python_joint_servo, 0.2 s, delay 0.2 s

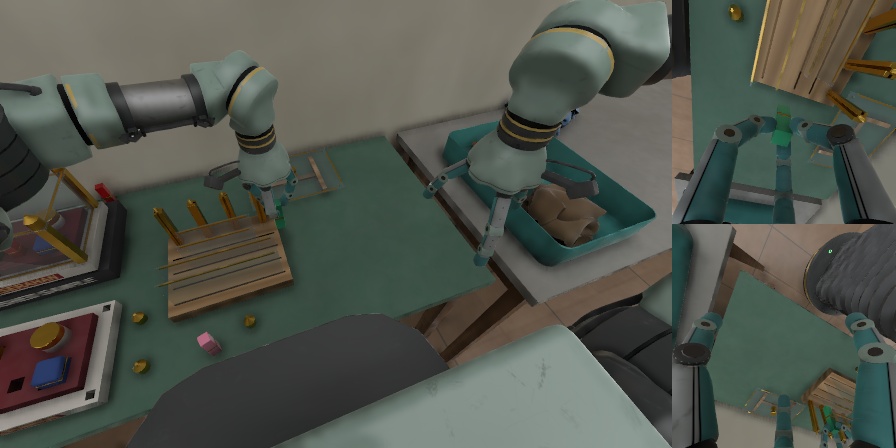R joints -21 112 28 138 -101 93 118, 299 -341 274, 0 0 -100, 0 100 0, 142, tips 0 -82 147, 71 41 147, -71 41 147. L joints 97 5 -100 82 -112 98 94, 506 -45 197, 1 -1 -100, 66 75 0, 19, tips 0 16 146, 15 -9 146, -16 -10 146. Torso joints 406. Base. Camera 93 -27 635, 58 -21 -79, -34 -94 0
right.servo_j([-0.374, 1.952, 0.484, 2.414, -1.757, 1.627, 2.055])
right.gripper.move(0.142)
right.move_thumb(0.000, -0.082, 0.147)
right.move_index(0.071, 0.041, 0.147)
right.move_middle(-0.071, 0.041, 0.147)
left.servo_j([1.690, 0.084, -1.743, 1.424, -1.954, 1.704, 1.649])
left.gripper.move(0.019)
left.move_thumb(0.000, 0.016, 0.146)
left.move_index(0.015, -0.009, 0.146)
left.move_middle(-0.016, -0.010, 0.146)
torso.move(0.406)
base.move(0.000, 0.000, 0.000)

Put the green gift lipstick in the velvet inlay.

left.servo_j([1.745, 0.410, -1.759, 1.759, -1.954, 1.711, 1.628])
left.gripper.move(0.004)
left.move_thumb(0.000, 0.005, 0.141)
left.move_index(0.003, -0.001, 0.139)
left.move_middle(-0.003, -0.001, 0.139)
